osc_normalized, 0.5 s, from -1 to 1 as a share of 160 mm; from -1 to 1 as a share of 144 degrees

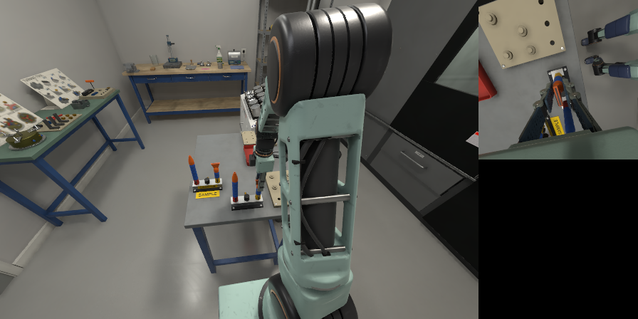R 440 -26 112, 0 0 -100, -100 3 0, 24. Base. Camera 2 124 663, 74 -10 -67, -14 -99 0

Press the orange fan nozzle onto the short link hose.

[-0.001, -0.004, 0.038, 0.000, 0.000, 0.000, 0.48, 0.000, 0.000, 0.000]
